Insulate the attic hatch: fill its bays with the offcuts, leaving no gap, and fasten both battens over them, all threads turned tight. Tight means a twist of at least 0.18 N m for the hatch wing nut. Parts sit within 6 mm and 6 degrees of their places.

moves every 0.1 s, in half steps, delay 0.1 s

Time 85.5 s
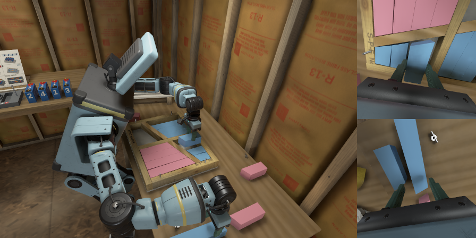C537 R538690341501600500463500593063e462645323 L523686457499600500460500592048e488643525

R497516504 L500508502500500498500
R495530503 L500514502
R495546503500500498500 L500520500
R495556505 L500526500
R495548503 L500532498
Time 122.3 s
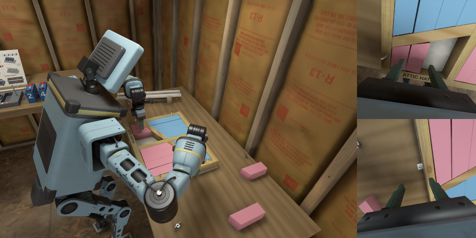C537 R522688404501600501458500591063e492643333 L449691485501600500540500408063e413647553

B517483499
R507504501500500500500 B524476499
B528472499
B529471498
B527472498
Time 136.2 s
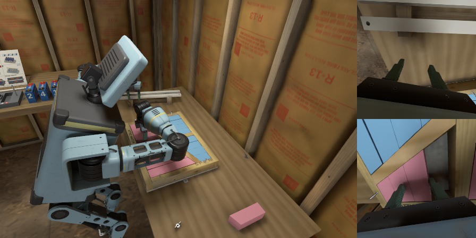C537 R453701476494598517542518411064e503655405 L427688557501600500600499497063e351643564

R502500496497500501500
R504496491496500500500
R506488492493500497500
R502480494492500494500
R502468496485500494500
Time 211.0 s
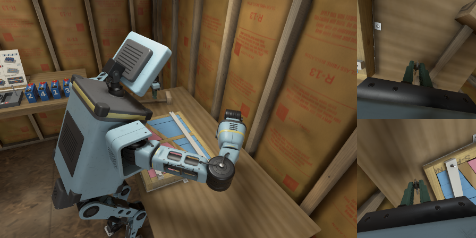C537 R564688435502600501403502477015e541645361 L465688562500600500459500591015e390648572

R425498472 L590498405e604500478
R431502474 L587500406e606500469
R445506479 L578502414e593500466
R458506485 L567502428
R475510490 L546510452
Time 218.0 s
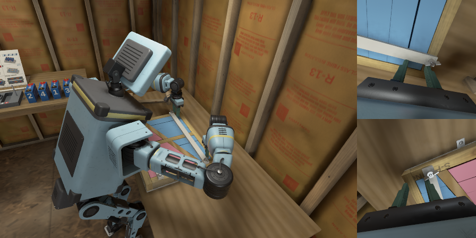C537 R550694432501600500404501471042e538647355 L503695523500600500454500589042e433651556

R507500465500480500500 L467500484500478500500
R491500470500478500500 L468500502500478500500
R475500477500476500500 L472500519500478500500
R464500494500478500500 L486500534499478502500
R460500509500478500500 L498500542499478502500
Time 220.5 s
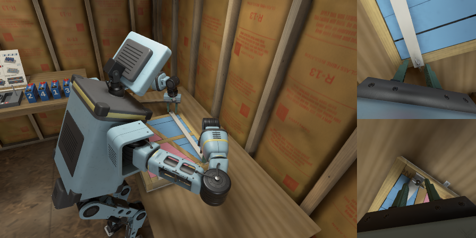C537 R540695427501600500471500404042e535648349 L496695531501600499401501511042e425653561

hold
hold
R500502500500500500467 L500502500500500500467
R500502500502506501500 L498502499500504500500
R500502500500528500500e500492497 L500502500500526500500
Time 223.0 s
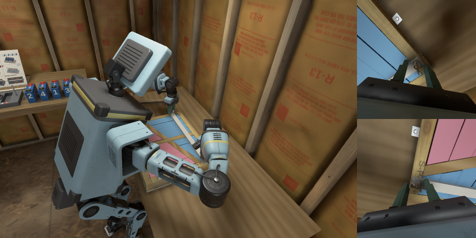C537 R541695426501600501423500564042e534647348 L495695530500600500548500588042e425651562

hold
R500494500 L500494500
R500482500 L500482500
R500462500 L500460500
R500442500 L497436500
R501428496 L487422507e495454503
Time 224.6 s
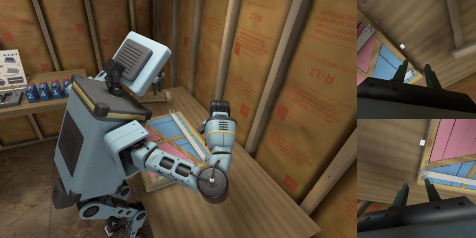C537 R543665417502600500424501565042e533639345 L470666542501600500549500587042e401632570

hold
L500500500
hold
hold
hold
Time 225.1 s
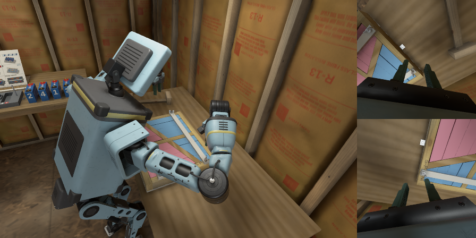C537 R543665417502600500424501565042e533639345 L470666542500600500549500587042e401632570

hold
hold
hold
hold
hold
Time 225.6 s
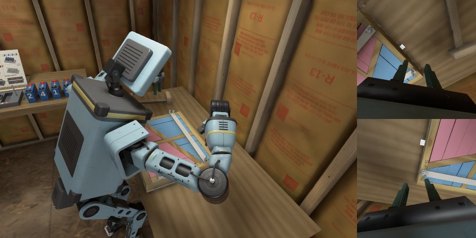C537 R543665417502600500424501565042e533639345 L470666542500600500549500587042e401632570

done
